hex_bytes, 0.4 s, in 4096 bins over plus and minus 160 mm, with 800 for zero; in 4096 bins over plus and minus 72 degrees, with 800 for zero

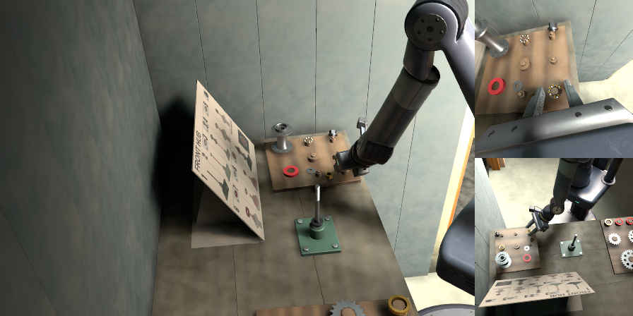R 222 887 1064, -16 75 64, 97 0 24, 40. Camera 1727, -6 62 79, 100 9 0

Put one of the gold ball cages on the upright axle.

7FD801809800800800C0A
